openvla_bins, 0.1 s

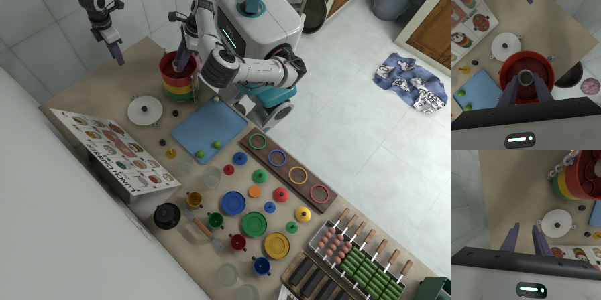R -428 -366 1097, -4 41 91, 64 71 -29, 36. L -186 -348 1108, -43 45 78, -20 -89 40, 40. Base. Camera 1045, 4 -41 -91

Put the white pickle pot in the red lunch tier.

128 128 128 128 128 128 72 128 130 133 128 128 128 69 128 128 128
